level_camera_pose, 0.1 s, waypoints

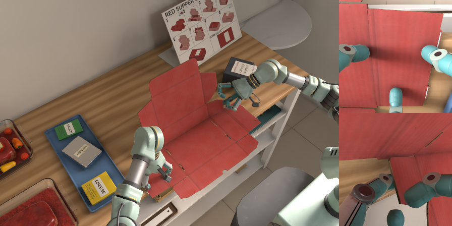R 202 1021 866, -75 64 -17, -49 -71 -50, 10, tips 0 0 147, 17 10 109, -16 10 109. L -71 1040 544, 0 100 1, -38 1 -93, 70, tips 0 43 147, 38 -22 147, -37 -21 147. Base. Camera 1058, -1 78 63, 100 1 0
R551755467425564483451429450010t500500500i500500500m500500500 L482760386500600501462501407070t500500500i500500500m500500500 B500500500

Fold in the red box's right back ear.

R553752457425562478458429444010i500500501 L482763386500600499462499407075t500502501i501492502m500498501
